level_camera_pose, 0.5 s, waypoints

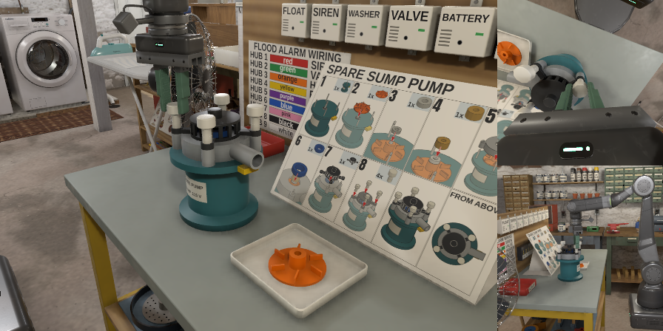R -134 183 675, 0 100 0, -88 0 48, 28. Base. Camera 396, 0 41 91, 100 1 0
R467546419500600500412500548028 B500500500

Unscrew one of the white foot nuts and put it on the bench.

R467546419500600500417500444000
